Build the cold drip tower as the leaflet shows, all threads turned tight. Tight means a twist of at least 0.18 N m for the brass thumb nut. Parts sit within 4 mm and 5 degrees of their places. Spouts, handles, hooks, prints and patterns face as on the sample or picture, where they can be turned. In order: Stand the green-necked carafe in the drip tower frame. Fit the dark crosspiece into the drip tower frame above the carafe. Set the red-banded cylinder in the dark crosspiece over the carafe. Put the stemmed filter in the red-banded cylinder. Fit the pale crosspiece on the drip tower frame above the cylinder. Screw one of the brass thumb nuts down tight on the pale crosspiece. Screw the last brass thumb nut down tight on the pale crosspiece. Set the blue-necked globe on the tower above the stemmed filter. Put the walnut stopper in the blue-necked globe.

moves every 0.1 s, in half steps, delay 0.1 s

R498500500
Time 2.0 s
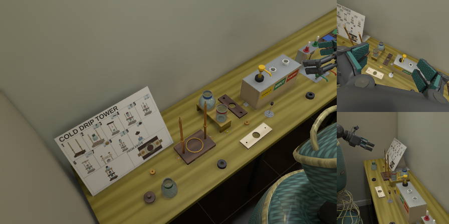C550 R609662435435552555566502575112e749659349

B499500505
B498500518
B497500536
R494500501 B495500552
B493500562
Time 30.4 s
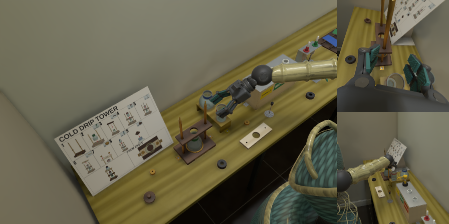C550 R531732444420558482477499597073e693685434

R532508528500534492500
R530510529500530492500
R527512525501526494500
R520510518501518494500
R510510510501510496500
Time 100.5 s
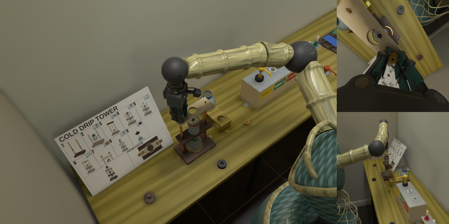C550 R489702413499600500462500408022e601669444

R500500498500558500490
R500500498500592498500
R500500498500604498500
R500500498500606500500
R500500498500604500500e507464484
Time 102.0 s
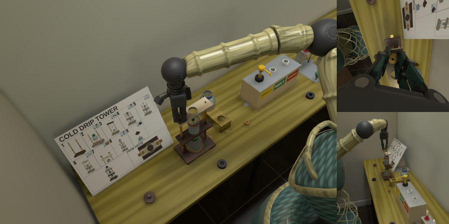C550 R488702412500600501496499600021e607636428

R500502500500612500500
R500502500500610500500
R500502500500610500500
R500502500500610500500
R500502500500612500500
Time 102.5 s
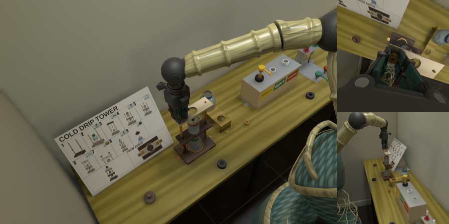C550 R488702412500600501584500554021e606622415

R500502502500612500500
R500502502500610500500
R500502502500610500500
R500502502500612500500
R500502502500610500500
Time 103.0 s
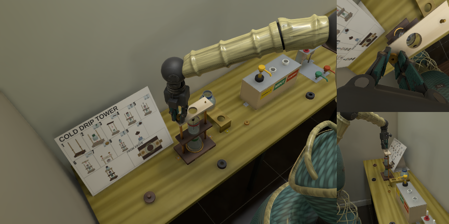C550 R488702412500600500590500455021e602608398

R501502504502602500500
R501502504502566500500
hold
hold
hold
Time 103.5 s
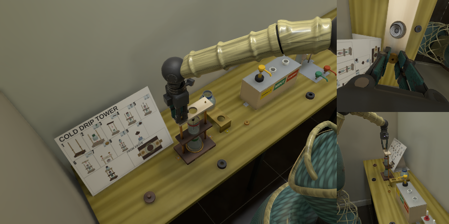C550 R488702412500600500548500413021e597601384

R500500502500500500500
hold
hold
hold
R500500500500500500500
hold
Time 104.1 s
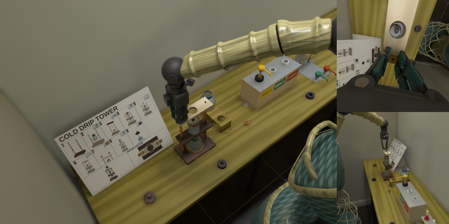C550 R488702412500600500548500412021e597601383

hold
hold
R500500500500500500500
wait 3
R500500500500500500521
hold
hold
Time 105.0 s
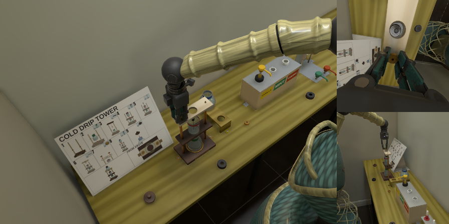C550 R488702412500600500547500412028e597601383

hold
R500500500500494500500
R500500500502456500500
R500502502502416500500
R501502504500398500500
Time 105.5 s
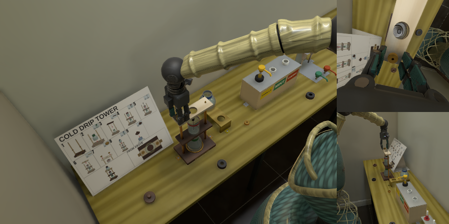C550 R488702412500600501565500424043e598602386

R500502502500396500500
R500500498500396500500
R499500496500396500500e517546564
R500500498500394500500
R500500500500394500500
